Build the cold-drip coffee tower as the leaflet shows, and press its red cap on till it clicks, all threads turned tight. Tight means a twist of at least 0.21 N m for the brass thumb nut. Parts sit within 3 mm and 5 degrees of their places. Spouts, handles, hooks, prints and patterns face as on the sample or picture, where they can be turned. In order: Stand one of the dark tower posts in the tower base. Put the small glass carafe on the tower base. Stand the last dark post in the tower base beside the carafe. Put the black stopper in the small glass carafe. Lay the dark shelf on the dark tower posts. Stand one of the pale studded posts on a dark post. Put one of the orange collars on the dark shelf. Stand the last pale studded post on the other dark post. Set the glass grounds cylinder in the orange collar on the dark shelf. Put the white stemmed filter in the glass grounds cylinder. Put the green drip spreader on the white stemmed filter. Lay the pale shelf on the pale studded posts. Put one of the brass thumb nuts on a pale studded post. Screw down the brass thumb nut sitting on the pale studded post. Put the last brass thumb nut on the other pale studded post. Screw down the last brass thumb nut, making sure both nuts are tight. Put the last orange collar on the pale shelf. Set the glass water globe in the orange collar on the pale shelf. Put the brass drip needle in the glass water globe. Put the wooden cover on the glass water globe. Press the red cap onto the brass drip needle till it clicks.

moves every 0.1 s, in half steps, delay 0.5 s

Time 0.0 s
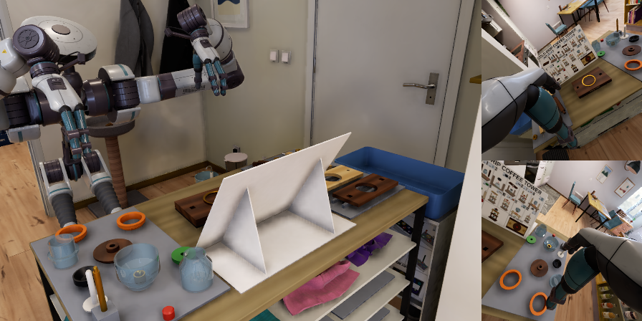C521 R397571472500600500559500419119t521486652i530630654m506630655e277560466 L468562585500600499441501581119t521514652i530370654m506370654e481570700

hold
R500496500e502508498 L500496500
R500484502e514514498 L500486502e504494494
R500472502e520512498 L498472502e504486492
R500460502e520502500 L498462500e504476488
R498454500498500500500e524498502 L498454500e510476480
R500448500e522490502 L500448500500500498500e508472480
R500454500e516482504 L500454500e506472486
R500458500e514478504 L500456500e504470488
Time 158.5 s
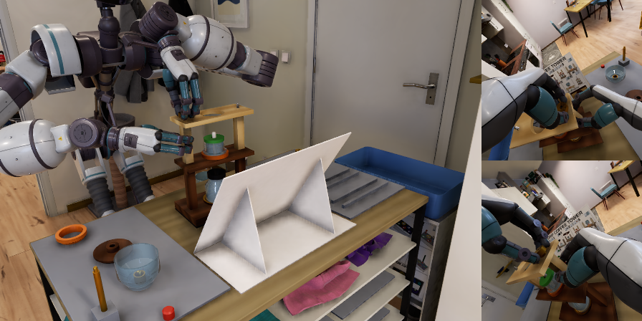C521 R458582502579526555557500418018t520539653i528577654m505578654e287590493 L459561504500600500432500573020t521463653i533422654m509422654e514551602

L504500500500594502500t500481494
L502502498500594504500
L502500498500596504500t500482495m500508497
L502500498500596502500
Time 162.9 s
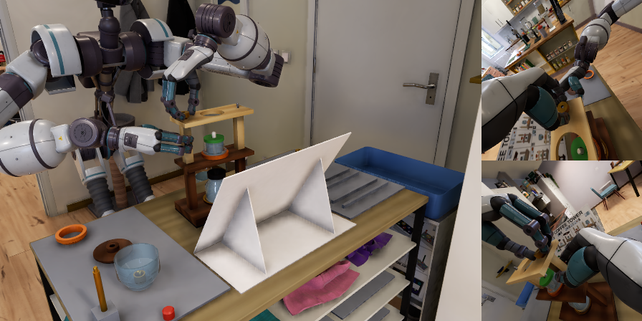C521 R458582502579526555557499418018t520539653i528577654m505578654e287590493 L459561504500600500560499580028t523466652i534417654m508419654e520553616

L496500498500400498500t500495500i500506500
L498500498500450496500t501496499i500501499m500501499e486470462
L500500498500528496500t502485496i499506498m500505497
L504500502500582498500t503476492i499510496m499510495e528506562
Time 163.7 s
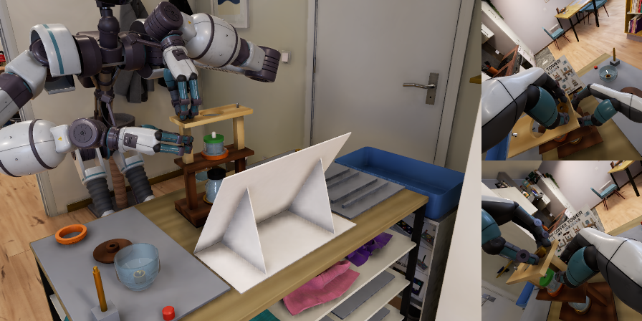C521 R458582502579525555557499418018t520539653i528577654m505578654e287590493 L458561503499600499440500580024t521465653i534421655m509421655e517547606

L502498496500598502500t494469488i498516495m500512495
R500500500i502474489m500494498 L500502500500468500500t491471489m500510496
hold
Rt502535486i500475490
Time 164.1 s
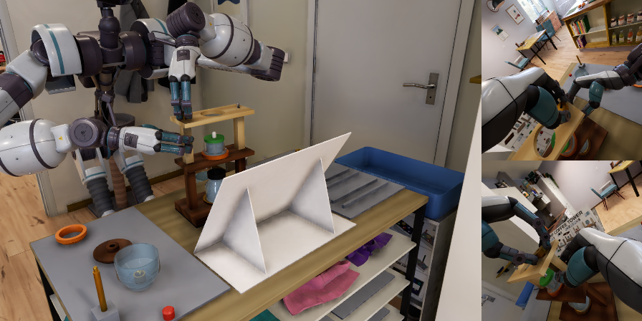C521 R458582502579526555557500418018t520539653i527577654m505578654e287590493 L459561504501600500499500600019t527462652i533421654m508424653e521550617

R500496502i498477491
hold
Ri499475490 Lt496477491i498512496m500509496
Lt495481493i498511497m501507497
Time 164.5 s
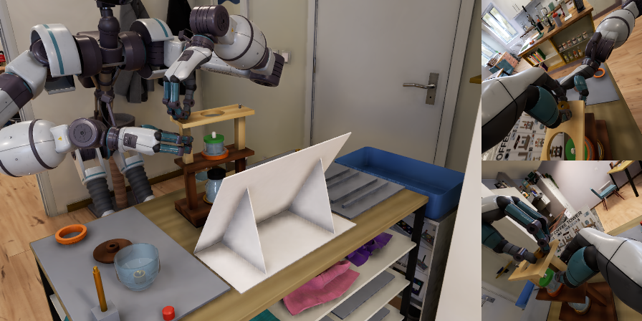C521 R458582502580526555557500418018t521539654i529576654m505577654e287591493 L460561503501600501544499590017t529461652i534420654m508427652e521553617

Lt495485495i498509497m501506498
R500500502500498500500 L500500500500500500500t498492498i499504499m500503499
R502502500500494500500 L500502498500498500500t501499500i500499500m499500500
R502502498498494500500 L500502498500498500500t501499500
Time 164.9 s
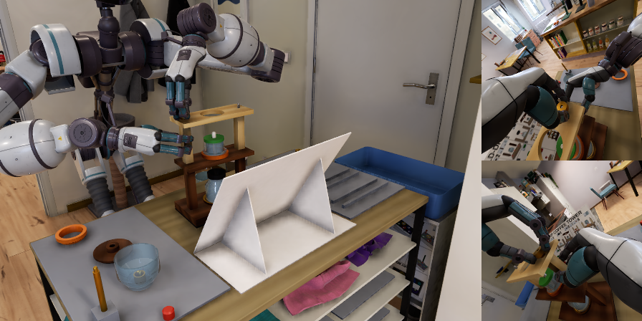C521 R458582502579526555557500418018t522539653i531577654m504578654e287590493 L459561504501600500518500598019t523461653i534421654m508424653e522550619

Rt502533487 Lt500499500i500499500m500499500
Rt501517495i501488496m500497499 Lt500500499i500499500m500499500
Rt499500500i500500501m500501500 Lt500500499i500498500m500498500
R500500498t500499500i500501500 L500488500t500505499i500495500m500494500
